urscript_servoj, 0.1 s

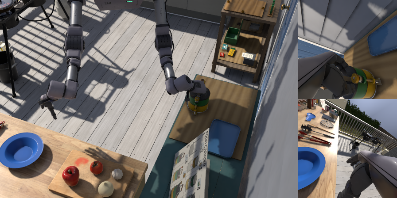R joints 53 6 33 -20 -109 142, 576 -420 261, 13 -3 -99, -84 -53 -9, 96, tips 15 -12 123, 26 105 124, 5 106 125, -16 106 122, -40 102 103. L joints 32 1 48 -40 -102 82, 482 398 175, -41 5 -91, 3 -100 -7, 36, tips 15 -22 124, 23 -72 125, 5 -72 125, -11 -40 66, -27 -38 59. Torso joints 708. Base. Camera 1771 -82 1500, -70 10 -71, 14 99 1
servoj([0.9197, 0.1055, 0.5839, -0.3471, -1.8958, 2.4732]) # right
rq_move(0) # right
set_thumb([0.015, -0.012, 0.123]) # right
set_index([0.026, 0.105, 0.124]) # right
set_middle([0.005, 0.106, 0.125]) # right
set_ring([-0.016, 0.106, 0.122]) # right
set_little([-0.040, 0.102, 0.103]) # right
servoj([0.5536, 0.0232, 0.8428, -0.7010, -1.7847, 1.4365]) # left
rq_move(160) # left
set_thumb([0.015, -0.022, 0.124]) # left
set_index([0.023, -0.072, 0.125]) # left
set_middle([0.005, -0.072, 0.125]) # left
set_ring([-0.011, -0.040, 0.066]) # left
set_little([-0.027, -0.038, 0.059]) # left
set_torso([0.708])
set_base([0.000, 0.000, 0.0000])

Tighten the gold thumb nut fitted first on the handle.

servoj([0.5517, 0.0244, 0.8415, -0.6986, -1.7772, 1.4396]) # left
set_thumb([0.015, -0.021, 0.124]) # left
set_index([0.023, -0.073, 0.125]) # left
